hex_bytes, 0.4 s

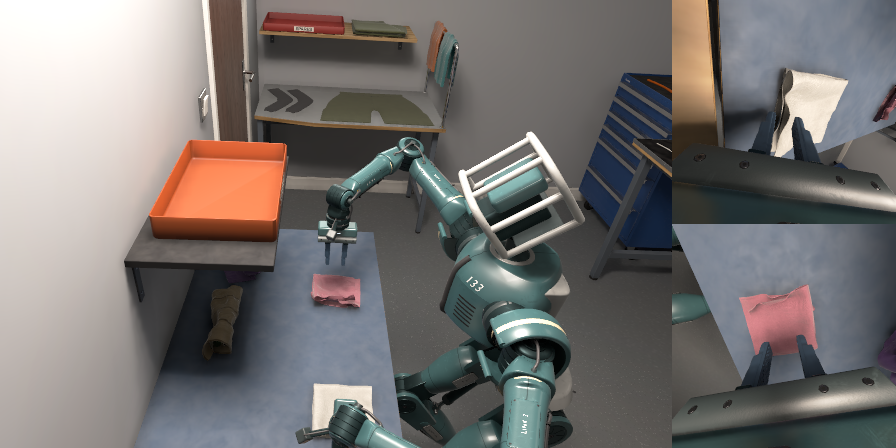R 50 904 1145, 0 100 -9, -100 0 -1, 35. L 68 989 643, -1 86 51, 3 -51 86, 24. Base. Camera 1028, 3 56 83, 100 -6 0

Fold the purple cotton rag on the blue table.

800800800800800800ADA7FD7757469647F7804C7A800800800
